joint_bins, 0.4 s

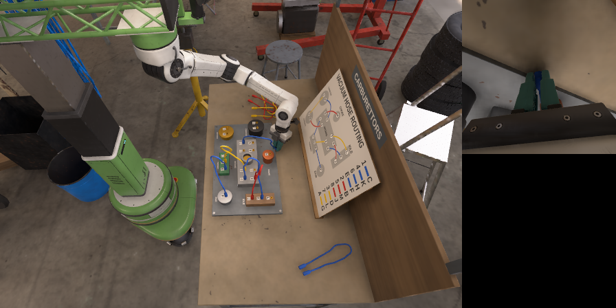R joints -57 55 103 79 -68 -74 109, 753 5 25, -11 -16 -98, 68 -73 5, 12. Torso joints 562. Base. Camera 591 -746 1125, -5 55 -84, 100 0 -7

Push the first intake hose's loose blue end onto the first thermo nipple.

118 138 121 157 121 111 110 0 128 128 128 128
